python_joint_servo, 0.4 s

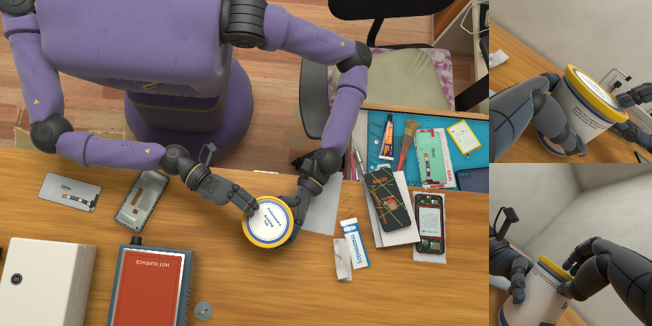R joints 95 -11 -89 78 -26 -32 101, 561 303 207, 46 73 -50, 27 42 86, 21, tips 17 16 106, 26 53 106, 7 53 106. L joints 4 65 10 113 112 -19 36, 580 355 146, 37 -91 -19, -93 -37 0, 83, tips 8 10 103, 26 -100 102, 7 -100 102. Torso joints 125. Camera 686 295 1111, -24 -1 -97, -10 100 1
right.servo_j([1.660, -0.200, -1.560, 1.359, -0.452, -0.555, 1.754])
right.gripper.move(0.021)
right.move_thumb(0.017, 0.016, 0.106)
right.move_index(0.026, 0.053, 0.106)
right.move_middle(0.007, 0.053, 0.106)
left.servo_j([0.068, 1.135, 0.173, 1.976, 1.958, -0.323, 0.626])
left.gripper.move(0.083)
left.move_thumb(0.008, 0.010, 0.103)
left.move_index(0.026, -0.100, 0.102)
left.move_middle(0.007, -0.100, 0.102)
torso.move(0.125)

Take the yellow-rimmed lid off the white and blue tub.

right.servo_j([1.688, -0.201, -1.549, 1.366, -0.418, -0.561, 1.739])
right.gripper.move(0.008)
right.move_thumb(0.017, 0.025, 0.105)
right.move_index(0.026, 0.052, 0.105)
right.move_middle(0.007, 0.054, 0.106)
left.servo_j([0.064, 1.111, 0.169, 1.970, 1.957, -0.339, 0.600])
left.gripper.move(0.079)
left.move_thumb(0.004, -0.033, 0.102)
left.move_index(0.026, -0.076, 0.107)
left.move_middle(0.007, -0.076, 0.107)
